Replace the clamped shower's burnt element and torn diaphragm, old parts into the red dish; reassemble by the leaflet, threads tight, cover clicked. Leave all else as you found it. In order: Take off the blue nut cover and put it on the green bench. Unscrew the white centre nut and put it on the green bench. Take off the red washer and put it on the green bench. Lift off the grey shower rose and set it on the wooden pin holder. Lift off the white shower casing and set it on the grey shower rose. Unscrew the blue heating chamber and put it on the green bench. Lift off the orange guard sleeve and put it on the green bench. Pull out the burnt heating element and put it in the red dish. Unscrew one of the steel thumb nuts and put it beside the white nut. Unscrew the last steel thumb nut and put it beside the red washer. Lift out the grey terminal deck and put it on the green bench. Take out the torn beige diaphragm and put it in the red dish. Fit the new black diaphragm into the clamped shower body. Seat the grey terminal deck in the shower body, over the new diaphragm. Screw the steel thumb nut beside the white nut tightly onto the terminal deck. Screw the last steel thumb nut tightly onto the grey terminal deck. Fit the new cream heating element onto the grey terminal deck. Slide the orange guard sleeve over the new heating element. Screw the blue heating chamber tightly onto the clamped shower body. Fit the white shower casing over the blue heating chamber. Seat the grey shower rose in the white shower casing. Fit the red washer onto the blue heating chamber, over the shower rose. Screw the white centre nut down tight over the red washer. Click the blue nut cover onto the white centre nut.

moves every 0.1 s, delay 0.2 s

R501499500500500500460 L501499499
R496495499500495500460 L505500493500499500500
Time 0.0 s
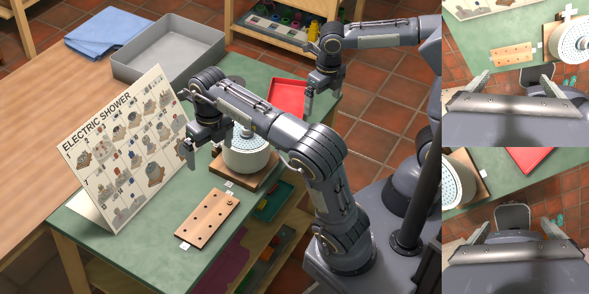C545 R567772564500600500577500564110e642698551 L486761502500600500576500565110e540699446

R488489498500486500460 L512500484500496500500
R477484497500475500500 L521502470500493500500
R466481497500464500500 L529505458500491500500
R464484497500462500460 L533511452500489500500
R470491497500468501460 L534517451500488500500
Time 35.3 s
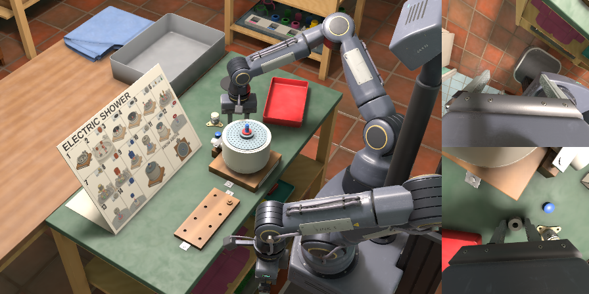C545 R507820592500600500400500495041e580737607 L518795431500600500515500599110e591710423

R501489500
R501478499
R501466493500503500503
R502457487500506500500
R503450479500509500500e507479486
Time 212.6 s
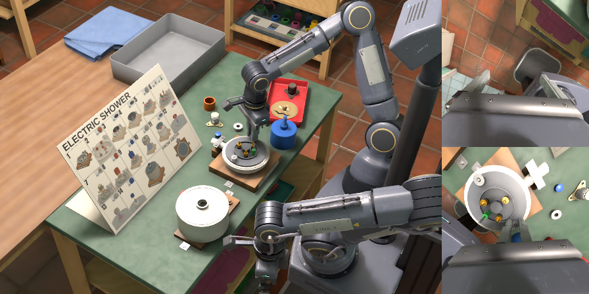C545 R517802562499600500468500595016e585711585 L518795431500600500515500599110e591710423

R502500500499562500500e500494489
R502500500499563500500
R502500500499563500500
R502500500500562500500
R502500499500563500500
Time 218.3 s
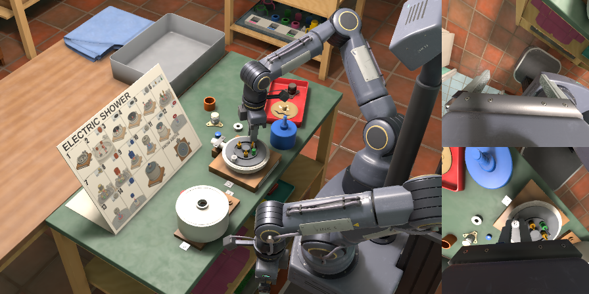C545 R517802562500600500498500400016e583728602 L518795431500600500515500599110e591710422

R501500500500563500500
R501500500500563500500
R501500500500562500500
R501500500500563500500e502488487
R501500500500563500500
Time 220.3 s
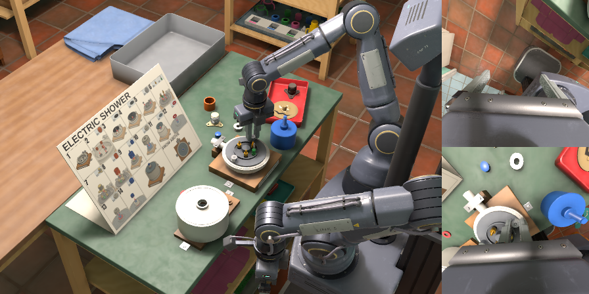C545 R517802562500600500595500531016e585706575 L518795431500600500515500599110e592710422

R501501500500563501500
R501501500500562501500
R501501500500560500500e499496489
R501501500500546500500
R501501500500533500500
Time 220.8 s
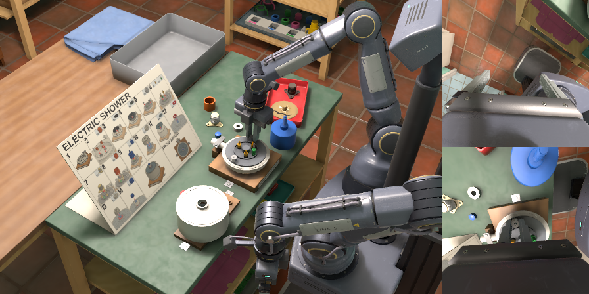C545 R517802562500600500562500421016e584703566 L518795431500600500515500599110e592710423

R501501500500521500500
R501501500500515500500e498497490
R501501500500508500500
hold
R501501500500501500500
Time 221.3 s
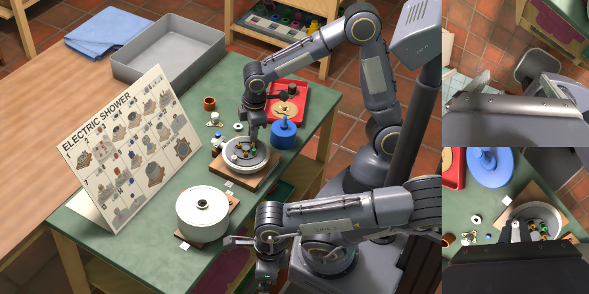C545 R517802562500600500521500402016e584702563 L518795431500600500515500599110e591710422

hold
R501500500500500500500
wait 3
R501500500500499500512
hold
hold
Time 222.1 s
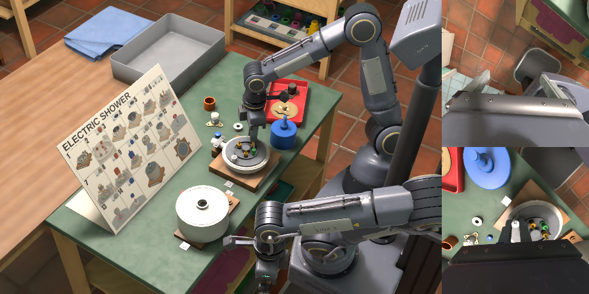C545 R517802562500600500518500402016e584702562 L518795431500600500515500599110e591710422

R500499500500500500500
hold
R501491500500496500500
R502480500500490500500
R501470500500483500500
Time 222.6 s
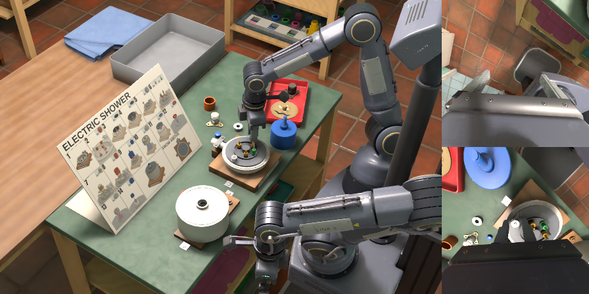C545 R517802562500600500518500402028e584702562 L518795431500600500515500599110e591710422

R500466500500477500517
R497458505500467500500
R492453511500457500500
R483464522500450500500
R474484533500448500500
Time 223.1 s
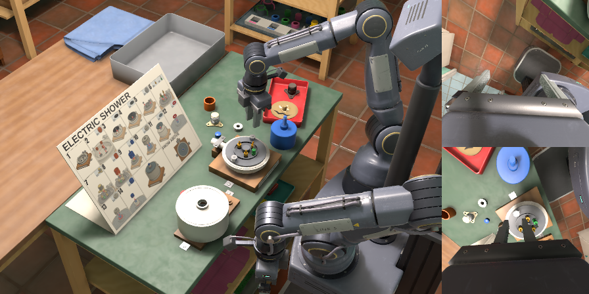C545 R516784564500600500558500419028e590700564 L518795431500600500515500599110e591710422

R469504540500444499500
R467519542500441499500
R468530542500439500500
R469536540500440501500
R471542538500443501500
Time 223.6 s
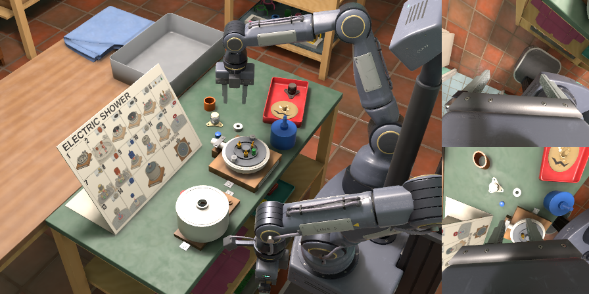C545 R500784584501600500599499514045e576710575 L518795431500600500515500599110e591710422

R473546535501447500500e470539527
R480541526501460501500
R489532515500475501500
R496518505500488501500
R499507501
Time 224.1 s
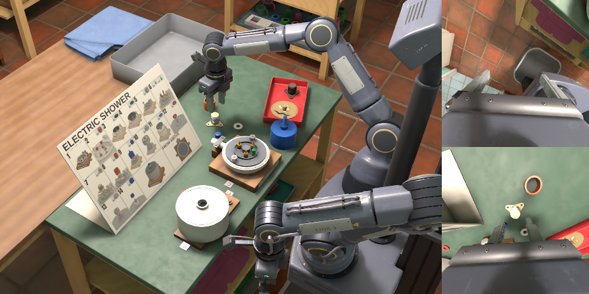C545 R489804599500600500560500580045e564726586 L518795431500600500515500599110e592710422

hold
hold
R501506499
R501513499
R501517499
R501516499
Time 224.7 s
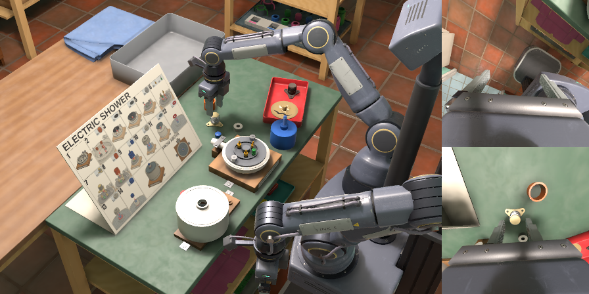C545 R488808599500600500557500582045e562728587 L518795431500600500515500599110e591710423

R501513499
R502509500
R501504500
hold
hold
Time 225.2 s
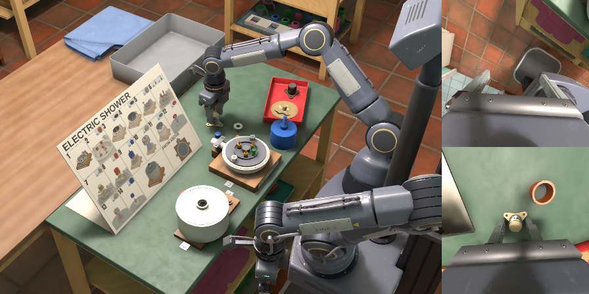C545 R489815599500600500557500582045e561730588 L518795431500600500515500599110e591710423

R501499500500500500460
R501499500500500500460
R501499500500500500460
hold
R501499499500500500460
R501499499500500500470
hold
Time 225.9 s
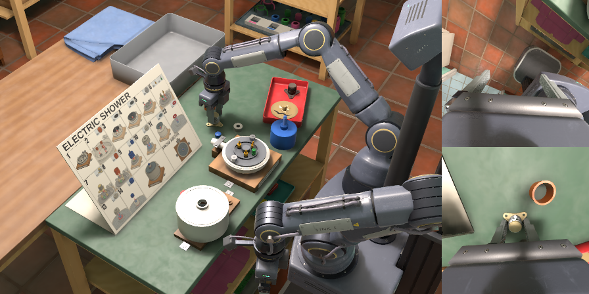C545 R489815599500600500557500582029e561730588 L518795431500600500515500599110e591710423

hold
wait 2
R502489498501494500500
R504476494501487500500
R507463485500473500500
R511457478500460500500
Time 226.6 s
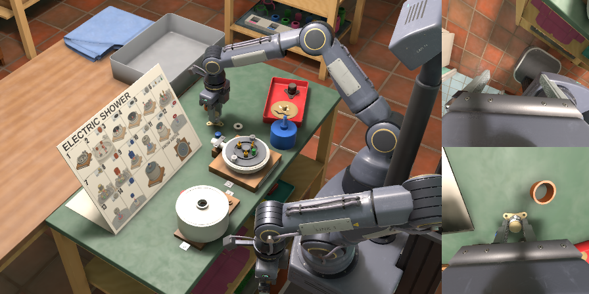C545 R489811598500600501550499587029e563728587 L518795431500600500515500599110e591710423

R514454473500451500500
R515456473500448500500
R515459472500445499500
R515462472500445499500e515490500
R514465471500445499500
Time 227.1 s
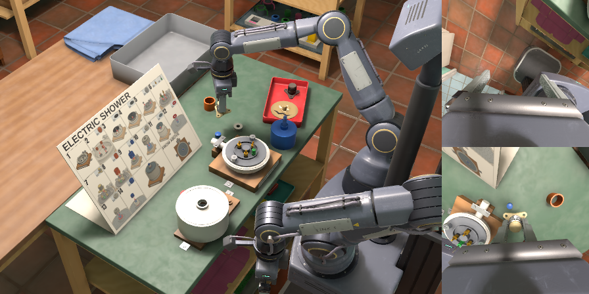C545 R495789585500600501468499595029e573718585 L518795431500600500515500599110e591710422

R515467472500445500500
R515468470500445500500
R517470468500444500500
R518475466500445499500
R519480463500446499500
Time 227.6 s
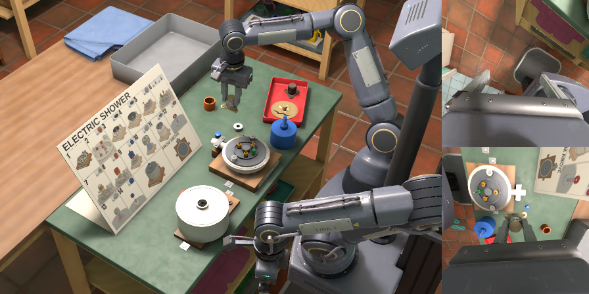C545 R502772570500600501403499525029e580713584 L518795431500600500515500599110e591710423

R519494463500449499500e505499502
R517510466499452500500e502503506
R513530476499454500500e497509511
R509544484500455500500
R505543492500467500500
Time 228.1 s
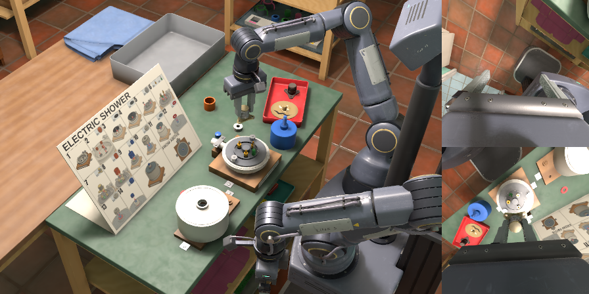C545 R511773552500600501421500438029e581714586 L518795431500600500515500599110e591710423

R502534497499480500500
R501524499
R501518500500498500500
R501509500
R501503500
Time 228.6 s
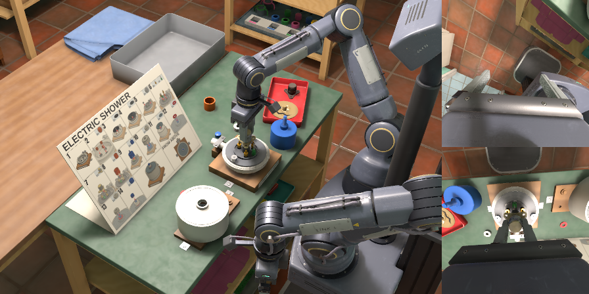C545 R512790550500600500446500416029e578719590 L518795431500600500515500599110e591710423

hold
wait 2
R500500501
R500501501500499500500
R501503501
R501504500
